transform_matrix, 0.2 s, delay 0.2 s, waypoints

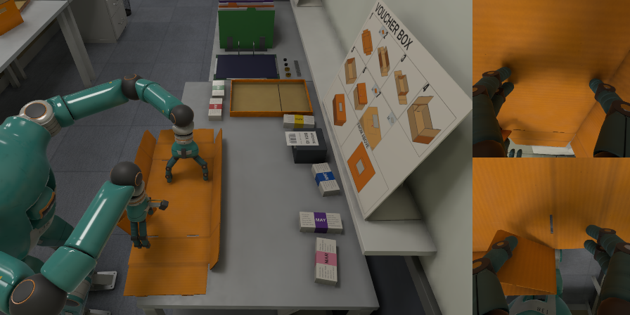R 494 -92 57, 0 1 -100, 2 -100 -1, 95, tips 0 -57 146, 12 55 147, -12 55 147. L 584 135 20, -2 -24 -97, 100 3 -2, 109, tips 0 64 146, 12 -63 147, -12 -62 147. Base. Camera 772 -595 871, -1 70 -72, 100 1 -1
right matrix: 1.000 0.023 -0.005 0.494 0.023 -1.000 0.013 -0.092 -0.005 -0.013 -1.000 0.057; gripper: 0.095; thumb: 0.000 -0.057 0.146; index: 0.012 0.055 0.147; middle: -0.012 0.055 0.147
left matrix: -0.031 0.999 -0.015 0.584 0.970 0.026 -0.242 0.135 -0.242 -0.022 -0.970 0.020; gripper: 0.109; thumb: 0.000 0.064 0.146; index: 0.012 -0.063 0.147; middle: -0.012 -0.062 0.147
base: 0.000 0.000 0.000

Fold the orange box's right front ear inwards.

right matrix: 1.000 0.023 -0.006 0.474 0.023 -1.000 0.015 -0.072 -0.006 -0.015 -1.000 0.044; thumb: 0.000 -0.057 0.145; index: 0.012 0.056 0.146; middle: -0.012 0.056 0.147
left matrix: -0.037 0.999 0.005 0.583 0.969 0.037 -0.243 0.136 -0.243 -0.004 -0.970 0.006; gripper: 0.108; index: 0.012 -0.061 0.148
base: 0.001 0.000 0.000
